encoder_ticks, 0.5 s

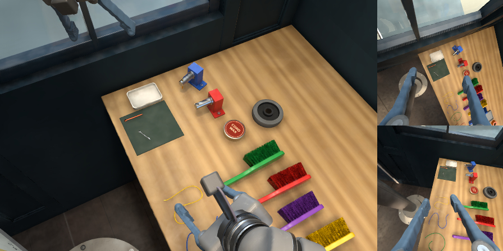R joints 3 75 31 137 -95 102 -61, 346 -275 293, 29 59 -75, 96 -24 17, 56. L joints 146 25 -127 100 147 -77 -71, 538 98 360, 30 -7 -95, 46 -86 21, 124. Camera 189 -341 851, 43 25 -86, 54 -84 2
2082,2903,2401,3603,963,3204,1357,56,3704,2329,604,3186,3718,1171,1237,124

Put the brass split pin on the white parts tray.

2083,2905,2399,3605,964,3202,1359,56,3708,2328,595,3188,3721,1180,1230,124
